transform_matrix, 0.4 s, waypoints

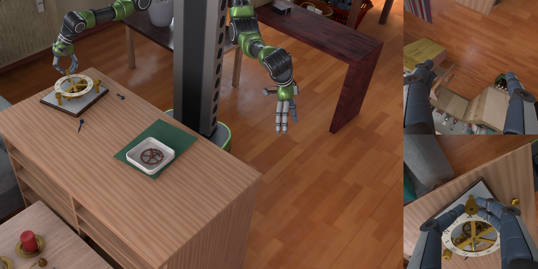R 480 -365 882, -1 0 -100, -82 57 1, 18, tips 0 -18 145, 12 17 146, -12 17 146. L 532 685 1057, 33 34 -88, -94 6 -33, 126, tips 0 75 145, 12 -74 147, -12 -74 147. Base. Camera 1761 930 2073, -67 -32 -67, -46 89 4
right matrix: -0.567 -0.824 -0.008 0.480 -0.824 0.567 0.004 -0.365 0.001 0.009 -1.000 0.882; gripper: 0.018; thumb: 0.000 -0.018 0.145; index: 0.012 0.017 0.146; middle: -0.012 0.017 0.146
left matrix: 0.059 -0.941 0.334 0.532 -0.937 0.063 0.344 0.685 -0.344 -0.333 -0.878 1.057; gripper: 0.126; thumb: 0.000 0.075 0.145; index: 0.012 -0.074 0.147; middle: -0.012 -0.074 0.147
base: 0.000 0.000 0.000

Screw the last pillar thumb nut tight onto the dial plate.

right matrix: -0.998 -0.062 0.006 0.479 -0.062 0.998 0.006 -0.366 -0.006 0.006 -1.000 0.882; gripper: 0.001; thumb: 0.000 -0.002 0.139; index: 0.012 0.004 0.142; middle: -0.012 0.006 0.143
left matrix: 0.059 -0.941 0.333 0.532 -0.937 0.063 0.343 0.685 -0.343 -0.333 -0.878 1.057
